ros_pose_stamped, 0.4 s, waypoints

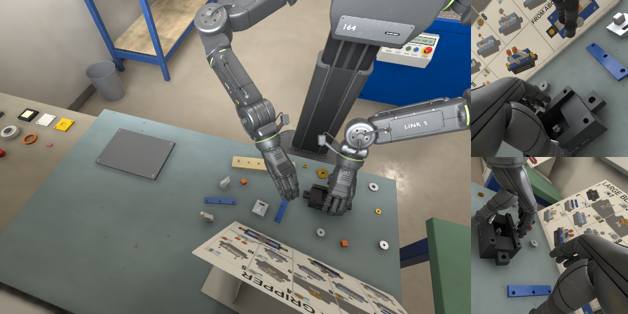R 565 -135 79, 13 18 -98, 69 70 22, 81, tips 13 -10 103, 18 89 104, 3 90 105, -11 90 102, -24 88 86. L 551 -6 37, -1 2 -100, -100 1 1, 78, tips 13 6 104, 18 -84 106, 3 -84 106, -11 -85 102, -24 -84 88. Base. Camera 894 -164 677, -52 -18 -84, -30 95 -1
right_pose: {position: {x: 0.5647, y: -0.1349, z: 0.0794}, orientation: {x: 0.375, y: 0.920, z: 0.107, w: 0.025}}
right_gripper: {position: 0.0806}
right_thumb: {thumb_x: 0.0125, thumb_y: -0.0105, thumb_z: 0.1033}
right_index: {index_x: 0.0177, index_y: 0.0890, index_z: 0.1043}
right_middle: {middle_x: 0.0033, middle_y: 0.0896, middle_z: 0.1053}
right_ring: {ring_x: -0.0105, ring_y: 0.0900, ring_z: 0.1022}
right_little: {little_x: -0.0237, little_y: 0.0879, little_z: 0.0857}
left_pose: {position: {x: 0.5507, y: -0.0056, z: 0.0374}, orientation: {x: -0.705, y: 0.709, z: 0.008, w: 0.003}}
left_gripper: {position: 0.0782}
left_thumb: {thumb_x: 0.0127, thumb_y: 0.0064, thumb_z: 0.1045}
left_index: {index_x: 0.0181, index_y: -0.0844, index_z: 0.1056}
left_middle: {middle_x: 0.0033, middle_y: -0.0845, middle_z: 0.1056}
left_ring: {ring_x: -0.0108, ring_y: -0.0849, ring_z: 0.1023}
left_little: {little_x: -0.0237, little_y: -0.0844, little_z: 0.0877}
base: {forward: 0.0000, left: 0.0000, turn_left: 0.000}

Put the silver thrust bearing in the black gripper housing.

right_pose: {position: {x: 0.5648, y: -0.1351, z: 0.0798}, orientation: {x: 0.375, y: 0.920, z: 0.107, w: 0.025}}
right_thumb: {thumb_x: 0.0125, thumb_y: -0.0103, thumb_z: 0.1033}
right_index: {index_x: 0.0178, index_y: 0.0890, index_z: 0.1043}
right_ring: {ring_x: -0.0106, ring_y: 0.0899, ring_z: 0.1022}
left_pose: {position: {x: 0.5510, y: -0.0059, z: 0.0715}, orientation: {x: -0.704, y: 0.710, z: 0.008, w: 0.004}}
left_gripper: {position: 0.0781}
left_thumb: {thumb_x: 0.0128, thumb_y: 0.0065, thumb_z: 0.1047}
left_index: {index_x: 0.0180, index_y: -0.0843, index_z: 0.1056}
left_middle: {middle_x: 0.0034, middle_y: -0.0848, middle_z: 0.1055}
left_ring: {ring_x: -0.0108, ring_y: -0.0851, ring_z: 0.1023}
left_little: {little_x: -0.0237, little_y: -0.0847, little_z: 0.0878}
base: {forward: 0.0001, left: -0.0001, turn_left: 0.000}
